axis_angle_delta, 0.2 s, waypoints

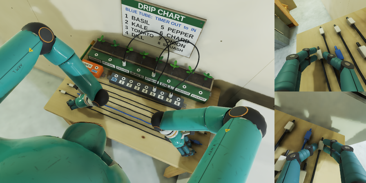R 344 -318 740, -2 -70 -71, -92 -27 29, 14, tips 0 -16 145, 12 15 147, -12 15 147. L 342 267 740, -1 71 -71, 92 -27 -28, 14, tips 0 15 146, 12 -17 146, -12 -15 147. Base. Camera 91 -140 1567, 45 15 -88, 38 -92 3

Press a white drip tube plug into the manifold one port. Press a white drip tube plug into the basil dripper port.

right position: 0.0 0.0 -0.2; rotation: 0.61 0.71 0.36 0.1; gripper: 0.5; thumb: 0.0 0.5 0.0; index: 0.0 -0.5 0.0; middle: 0.0 -0.5 0.0
left position: 0.0 0.0 -0.2; rotation: -0.89 0.31 -0.33 0.2; gripper: 0.6; thumb: 0.0 -0.5 0.0; index: 0.0 0.4 0.0; middle: 0.0 0.5 0.0
